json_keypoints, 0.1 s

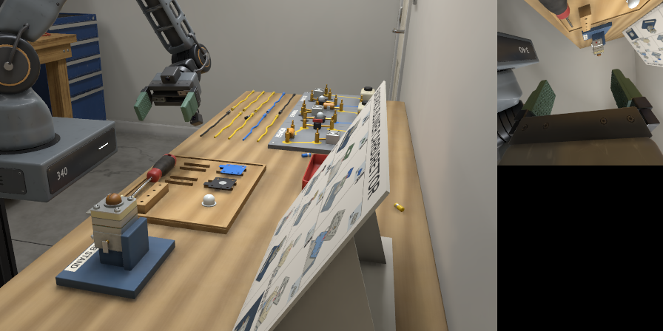R 349 77 969, -5 -91 -41, 99 -8 7, 94. Base. Camera 707 -832 1221, -18 92 -36, 98 20 1
{"arm": {"points": [354.0, 186.7, 1017.2, 291.9, 81.7, 964.7, 405.3, 72.5, 972.5]}, "base": [0.0, 0.0, 0.000]}

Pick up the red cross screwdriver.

{"arm": {"points": [352.6, 209.3, 990.2, 289.0, 101.0, 946.8, 402.8, 94.0, 947.2]}, "base": [0.2, 0.0, -0.001]}
